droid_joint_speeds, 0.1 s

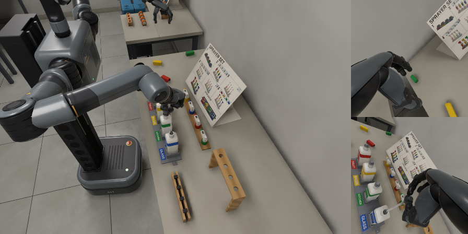R joints 99 113 -90 127 121 -54 -22, 480 -299 1089, 0 -2 -100, 65 76 -1, 8, tips 17 28 108, 25 61 109, 6 44 63, -13 42 57. L joints 72 128 -75 125 100 -44 18, 473 472 1081, 0 0 -100, -100 0 0, 68, tips 17 -4 124, 27 -89 125, 6 -89 125, -13 -41 66. Torso joints 645. Base. Camera 450 -871 1720, 5 64 -76, 100 -8 0

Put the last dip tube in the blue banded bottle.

[-0.05, -0.01, -0.02, 0.02, -0.04, 0.07, 0.00, 1.00, 0.000, 0.000, 0.000, 0.000, 0.000, 0.000, 0.000, 0.000, 0.000, 0.000, 0.000, 0.000, 0.00, 0.00, 0.00, 0.00, 0.00, 0.00, 0.00, 0.29, 0.000, 0.000, 0.000, 0.000, 0.000, 0.000, 0.000, 0.000, 0.000, 0.000, 0.000, 0.000, 0.000, 0.000, 0.000, 0.00]
